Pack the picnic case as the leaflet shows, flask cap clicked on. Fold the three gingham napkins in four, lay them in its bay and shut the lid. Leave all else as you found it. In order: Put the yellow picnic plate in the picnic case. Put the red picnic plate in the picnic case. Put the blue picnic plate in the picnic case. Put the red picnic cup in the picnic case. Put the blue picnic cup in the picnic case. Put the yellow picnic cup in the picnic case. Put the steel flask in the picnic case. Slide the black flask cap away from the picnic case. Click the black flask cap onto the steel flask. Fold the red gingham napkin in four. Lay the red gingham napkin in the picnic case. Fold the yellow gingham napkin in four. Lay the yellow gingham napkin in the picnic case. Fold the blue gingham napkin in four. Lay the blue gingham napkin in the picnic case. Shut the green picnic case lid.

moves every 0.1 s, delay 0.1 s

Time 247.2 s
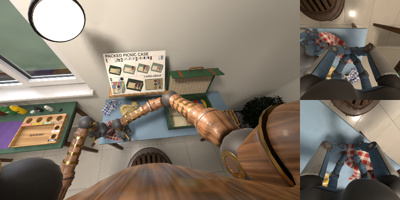C557 R444743312500600500400500506036t500472679i528500679m500528679r473500679e536628337 L403717306500600500436500423005t500513675i509503673m499489674r489499674e393654203

R501503499
R501502499t500501500i498500500m500498500r501500500
Rt500504498i494500497m500494497r507500497
Rt500509496i486500493m500486493r515500493
Rt500513493i481500489m500480489r520500489
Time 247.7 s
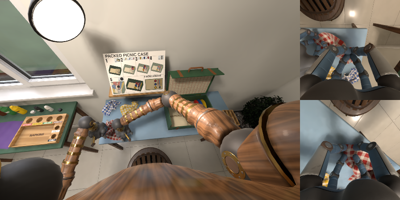C557 R444743312500600500400500506034t500473678i526500678m500527678r473500679e535628337 L403717306500600500436500423005t500513675i509503673m499489674r489499674e393654203

Rt500509495i486500492m500486492r515500492
R502500499t500504498i494500497m500494497r506500497
R502501499t500500501i500501501m500499501r501500500
R501502500t500499501i502501502m500501501r499500501
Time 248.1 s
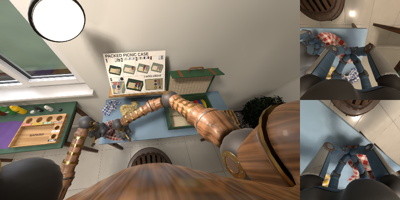C557 R445744312500600500400500506008t500484673i511499670m500511671r489500671e536628337 L403717306500600500436500423005t500513675i509503673m499489674r489499674e393654203

R501502500t500498502i503501503m500502502r498500502
R501502499t500496503i504501504m500504503r496500503
Rt500495504i506500504m500506504r494500504
Ri505500503
